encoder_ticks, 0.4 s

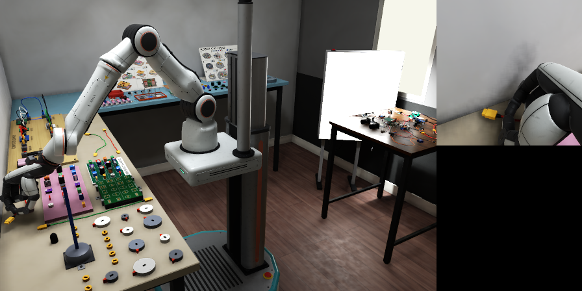R joints -14 34 104 107 -29 -34, 756 103 879, 28 22 -93, 69 -73 4, 0, tips 25 57 155, 27 73 158, 9 64 89, -15 60 80, -31 59 73. Torso joints 529. Base. Camera 613 1260 1516, -42 -82 -39, -89 46 -2
1888,2432,3235,3262,1724,1661,0,25,57,155,27,73,158,9,64,89,-15,60,80,-31,59,73,529,0,0,2048

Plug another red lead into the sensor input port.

1906,2335,3319,2996,1766,1854,0,26,68,150,29,62,151,9,64,89,-14,62,79,-30,59,73,529,0,0,2048
